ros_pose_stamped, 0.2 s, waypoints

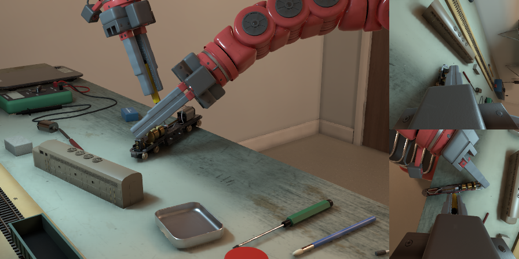R 590 -252 945, -15 30 -94, 97 23 -8, 10. L 654 -185 899, 79 -22 -57, 43 -45 78, 0. Camera 991 447 1140, -54 -78 -32, -82 58 -3
right_pose: {position: {x: 0.5903, y: -0.2516, z: 0.9454}, orientation: {x: -0.616, y: -0.769, z: -0.070, w: 0.155}}
right_gripper: {position: 0.0099}
left_pose: {position: {x: 0.6535, y: -0.1852, z: 0.8991}, orientation: {x: 0.782, y: 0.416, z: 0.335, w: 0.321}}
left_gripper: {position: 0.0000}

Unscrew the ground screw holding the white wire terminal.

right_pose: {position: {x: 0.5895, y: -0.2514, z: 0.9440}, orientation: {x: -0.615, y: -0.770, z: -0.069, w: 0.156}}
right_gripper: {position: 0.0005}
left_pose: {position: {x: 0.6536, y: -0.1854, z: 0.8978}, orientation: {x: 0.783, y: 0.416, z: 0.334, w: 0.320}}
